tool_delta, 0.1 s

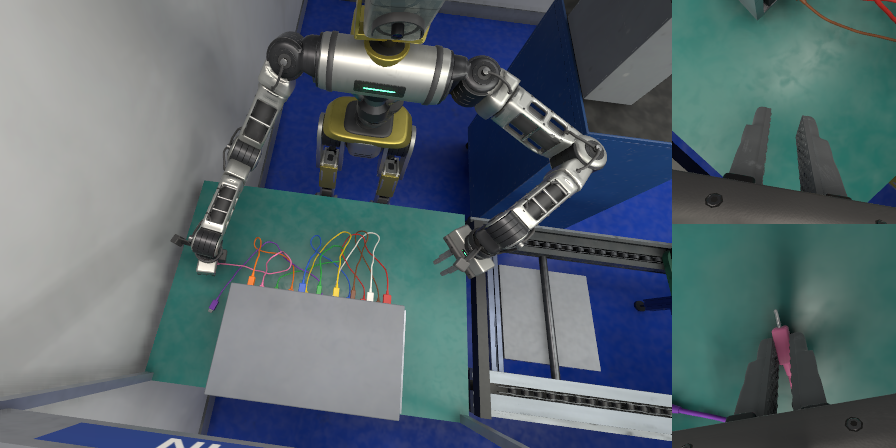R -344 952 224, -27 96 -1, 4 2 100, 11. L 305 779 179, -31 94 -15, -45 0 89, 22. Base. Camera 971, 4 94 35, 100 -4 0

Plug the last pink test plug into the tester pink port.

R506499469500500499489 L500500500 B500500500
